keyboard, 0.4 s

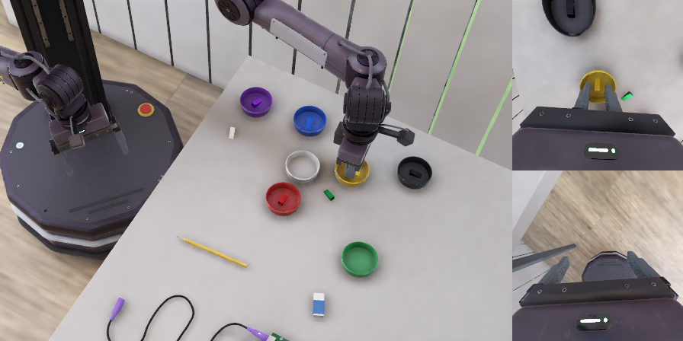R -300 1429 877, 20 97 -16, -92 13 -36, 110. L 225 1389 841, 2 100 -2, -40 -1 -91, 26. Camera 2219, 2 86 51, 100 -2 0

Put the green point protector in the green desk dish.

L> a9 r23 s12 k6 e10 l7
